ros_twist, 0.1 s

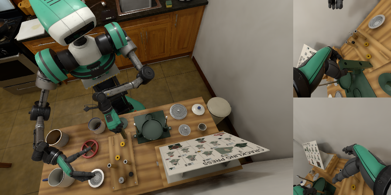R 589 -218 1103, 16 89 -43, 98 -18 1, 96, tips 15 -12 123, 21 106 124, 4 106 125, -13 107 122, -28 104 102. L 476 -39 1024, 9 27 -96, -95 31 0, 18, tips 15 -24 124, 15 -69 125, 6 -45 62, -10 -43 56, -22 -42 51. Base. Camera 793 33 1762, -47 19 -86, 50 86 -9

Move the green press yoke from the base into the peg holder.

right_twist: {linear: {x: 0.000, y: 0.000, z: 0.000}, angular: {x: 0.00, y: 0.00, z: 0.00}}
right_gripper: {position: 0.096}
right_thumb: {thumb_x: 0.000, thumb_y: 0.000, thumb_z: 0.000}
right_index: {index_x: 0.000, index_y: 0.000, index_z: 0.000}
right_middle: {middle_x: 0.000, middle_y: 0.000, middle_z: 0.000}
right_ring: {ring_x: 0.000, ring_y: 0.000, ring_z: 0.000}
right_little: {little_x: 0.000, little_y: 0.000, little_z: 0.000}
left_twist: {linear: {x: -0.001, y: -0.001, z: 0.006}, angular: {x: 0.17, y: -0.09, z: 0.00}}
left_gripper: {position: 0.003}
left_thumb: {thumb_x: 0.000, thumb_y: 0.000, thumb_z: 0.000}
left_index: {index_x: 0.000, index_y: 0.000, index_z: 0.000}
left_middle: {middle_x: 0.000, middle_y: 0.000, middle_z: 0.000}
left_ring: {ring_x: 0.000, ring_y: 0.000, ring_z: 0.000}
left_little: {little_x: 0.000, little_y: 0.000, little_z: 0.000}
cmd_vel: {linear: {x: 0.000, y: 0.000}, angular: {z: 0.00}}
